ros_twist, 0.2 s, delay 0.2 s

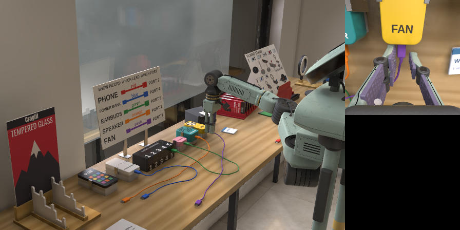R 771 -303 56, 0 0 -100, 4 -100 0, 22. Base. Camera -202 1342 830, 55 -76 -35, -80 -59 1

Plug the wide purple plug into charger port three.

twist: {linear: {x: 0.004, y: 0.002, z: -0.005}, angular: {x: 0.00, y: 0.00, z: 0.00}}
gripper: {position: 0.025}
cmd_vel: {linear: {x: 0.000, y: 0.000}, angular: {z: 0.00}}
